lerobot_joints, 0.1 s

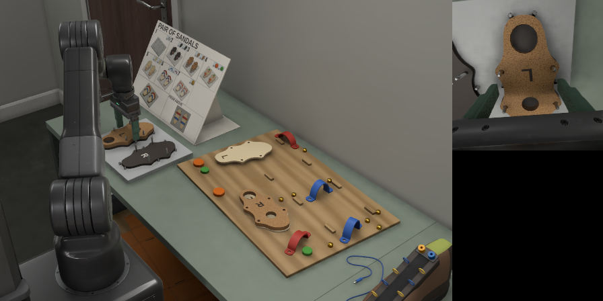R joints -60 68 50 0 62 -121, 460 550 45, 0 0 -100, -2 100 0, 91. Torso joints 496. Base. Camera -298 -968 1071, 50 66 -55, 79 -61 -1
{"j1.pos": -59.5, "j2.pos": 68.0, "j3.pos": 50.0, "j4.pos": -0.3, "j5.pos": 61.8, "j6.pos": -121.3, "grip.pos": 82, "t1.pos": 495.8, "forward.pos": 0.0, "left.pos": 0.0, "turn_left.pos": 0.0}

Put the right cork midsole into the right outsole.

{"j1.pos": -57.9, "j2.pos": 63.7, "j3.pos": 54.6, "j4.pos": -0.3, "j5.pos": 61.6, "j6.pos": -120.9, "grip.pos": 82, "t1.pos": 495.9, "forward.pos": -0.1, "left.pos": 0.2, "turn_left.pos": 0.0}
